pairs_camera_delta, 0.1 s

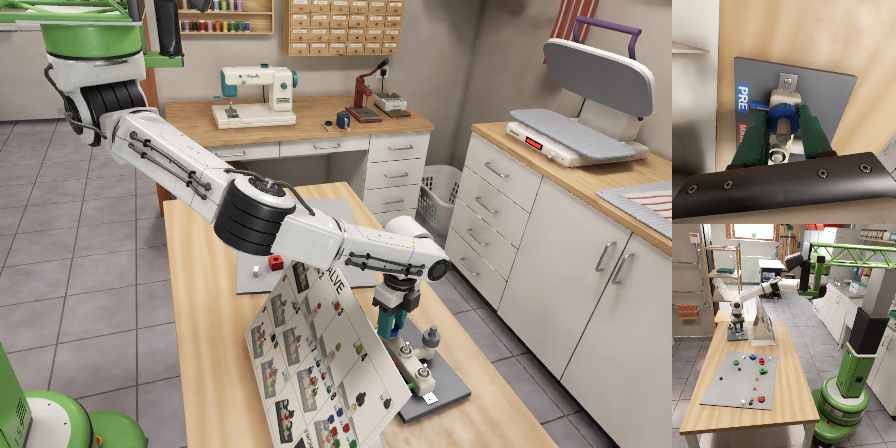R 118 220 987, -7 85 53, 70 -33 63, 37. Base. Camera 769, 7 -84 -53

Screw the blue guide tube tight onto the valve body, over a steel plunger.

position x=-1 y=+0 z=+1 rotation rx=-1.5 ry=+24.2 rz=+14.9 grip=-36 | base forward=+0 left=+0 turn_left=+0.0
